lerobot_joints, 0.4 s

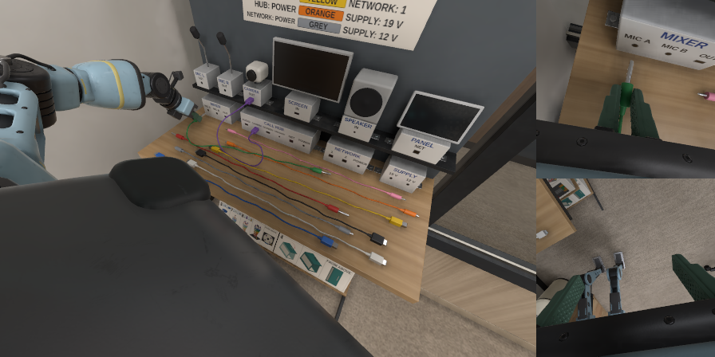R joints 153 56 -103 113 114 -98 56, 433 -276 307, 0 0 -100, 0 -100 0, 110. L joints 120 85 -119 67 110 -33 -13, 485 736 35, 54 12 -83, 24 -97 1, 14. Torso joints 392. Base. Head 44 50. Camera 175 54 511, 46 45 -77, 70 -71 0
{"right_j1.pos": 153.3, "right_j2.pos": 56.1, "right_j3.pos": -102.8, "right_j4.pos": 112.7, "right_j5.pos": 114.4, "right_j6.pos": -98.1, "right_j7.pos": 56.1, "right_grip.pos": 100, "left_j1.pos": 120.3, "left_j2.pos": 85.3, "left_j3.pos": -119.1, "left_j4.pos": 66.7, "left_j5.pos": 109.9, "left_j6.pos": -32.7, "left_j7.pos": -13.0, "left_grip.pos": 13, "t1.pos": 391.9, "forward.pos": 0.0, "left.pos": 0.0, "turn_left.pos": 0.0, "pan.pos": 44.4, "tilt.pos": 50.0}

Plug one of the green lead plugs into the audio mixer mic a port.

{"right_j1.pos": 153.3, "right_j2.pos": 56.1, "right_j3.pos": -102.8, "right_j4.pos": 112.7, "right_j5.pos": 114.4, "right_j6.pos": -98.1, "right_j7.pos": 56.1, "right_grip.pos": 100, "left_j1.pos": 118.7, "left_j2.pos": 81.9, "left_j3.pos": -118.2, "left_j4.pos": 62.0, "left_j5.pos": 113.6, "left_j6.pos": -33.0, "left_j7.pos": -15.6, "left_grip.pos": 0, "t1.pos": 391.9, "forward.pos": 0.1, "left.pos": 0.0, "turn_left.pos": 0.0, "pan.pos": 44.3, "tilt.pos": 50.0}
